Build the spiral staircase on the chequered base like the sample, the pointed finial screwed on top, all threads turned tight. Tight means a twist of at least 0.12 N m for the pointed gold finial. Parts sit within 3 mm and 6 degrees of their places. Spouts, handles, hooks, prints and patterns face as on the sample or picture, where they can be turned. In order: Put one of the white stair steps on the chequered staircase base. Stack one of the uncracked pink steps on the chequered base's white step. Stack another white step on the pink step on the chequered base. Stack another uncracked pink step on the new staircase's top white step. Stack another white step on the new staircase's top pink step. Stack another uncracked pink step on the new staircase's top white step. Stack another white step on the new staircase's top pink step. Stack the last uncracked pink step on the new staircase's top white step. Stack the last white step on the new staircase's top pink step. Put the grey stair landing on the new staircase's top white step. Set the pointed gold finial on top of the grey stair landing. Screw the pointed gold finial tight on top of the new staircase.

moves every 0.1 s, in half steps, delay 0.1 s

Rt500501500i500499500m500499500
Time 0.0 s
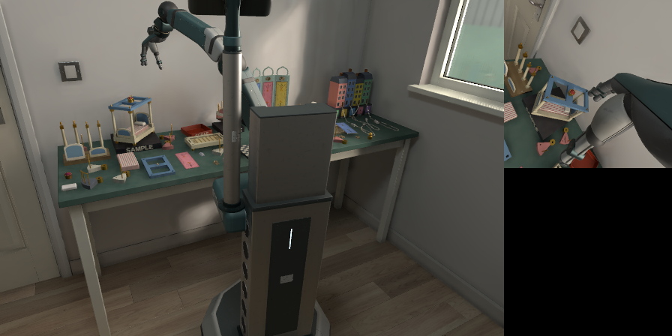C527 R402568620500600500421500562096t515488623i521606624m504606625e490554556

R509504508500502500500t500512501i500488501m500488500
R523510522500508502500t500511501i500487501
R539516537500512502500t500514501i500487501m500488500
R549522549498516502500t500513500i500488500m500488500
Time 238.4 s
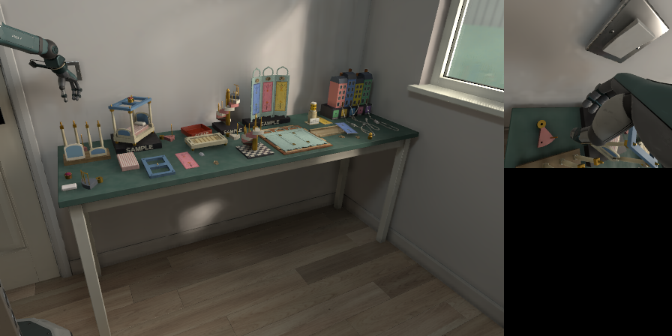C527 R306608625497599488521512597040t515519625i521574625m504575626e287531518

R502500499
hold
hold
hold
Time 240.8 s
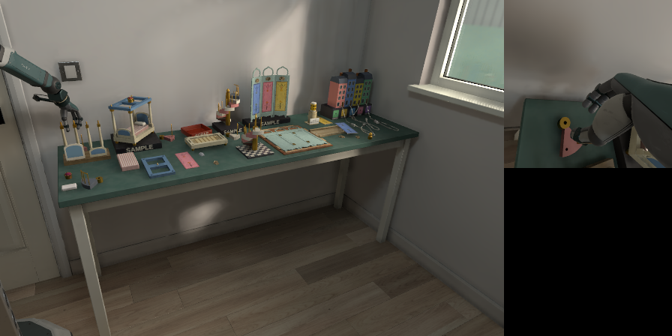C527 R300645626498599489518511598040t515519625i521574625m504575626e286545527

R501560506504500498500
R500556504
R499550503502500499500
R498542501
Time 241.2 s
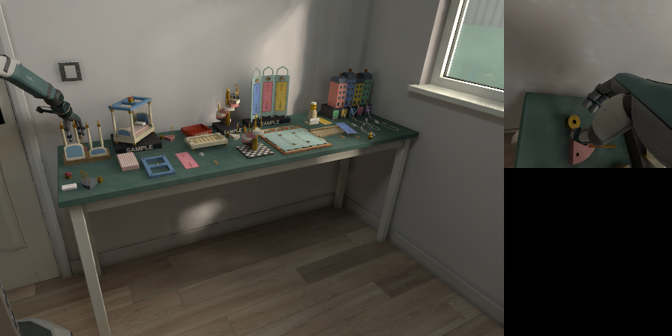C527 R300657627498600491517509598040t515519625i521574625m504575626e287553530

R500534500
R500526500
R500518500
R500508500
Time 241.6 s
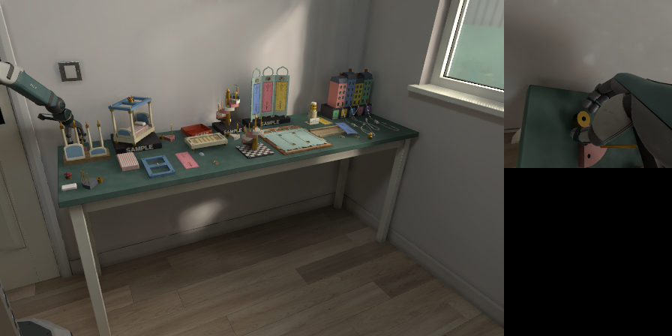C527 R300664627498600491517509598040t515519625i521574625m504575626e287559532

hold
hold
hold
Rt500506500i500496500m500495500
hold
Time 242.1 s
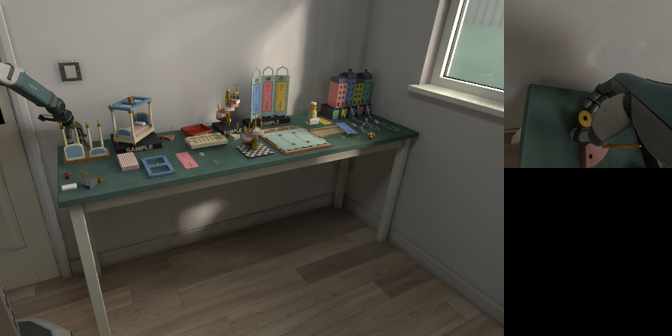C527 R300665627499600491517509598040t515519625i521574625m504574626e287559532

Rt500506500i500496500m500495500
Rt500505500i500496500m500494500
Rt500505500i500496500m500495500
Rt500505500i500496500m500494500
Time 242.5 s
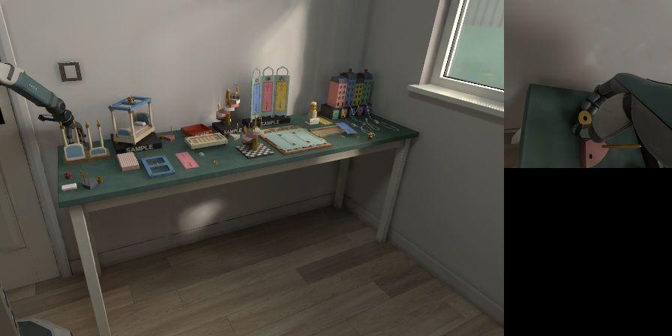C527 R300665627499600491517509598027t515527625i521569625m504567626e287559532

Rt500505500i500496500m500494500
Rt500500499i500496500m500499499
Ri500496500m500500499
Rt500506499i500499500m500497499
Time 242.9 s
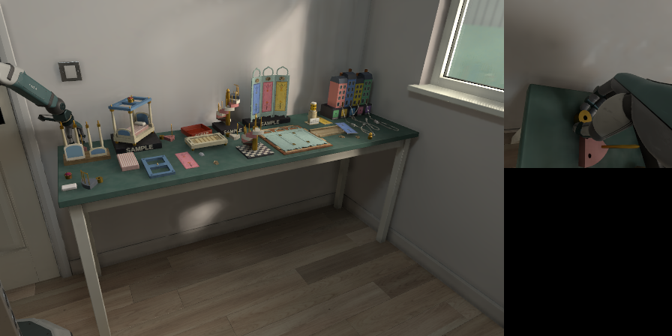C527 R300665627499600491517509598022t515528625i521565625m504564626e287559532

Rt501516496i500495498m500494498
Rt501517496i499494498m500493498
Rt501517495i499491497m500493498
Rt501517495i499490497m501492497
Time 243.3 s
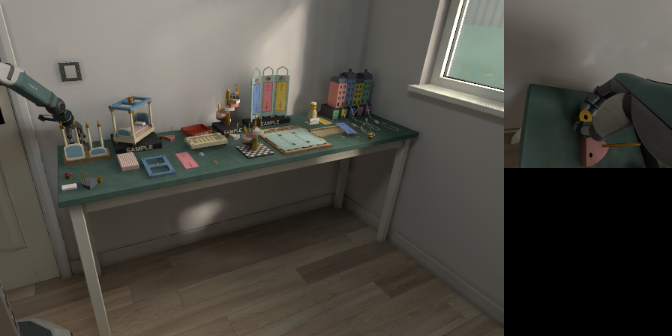C527 R300665627499600491517509598019t515530624i521565625m504564626e287559532

hold
hold
R500488500
R500472500
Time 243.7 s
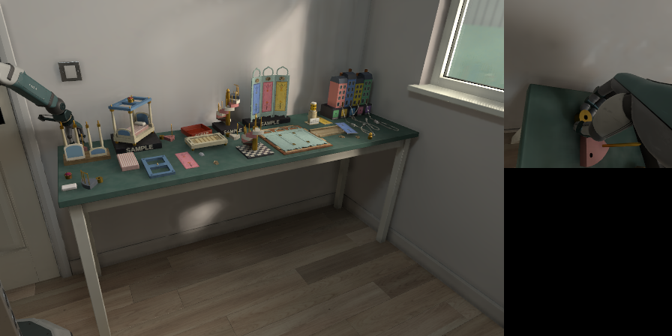C527 R300665627499600491517509598019t515530624i521564625m504564626e287559532

R500456500
R499442498
R500426500
R504414498
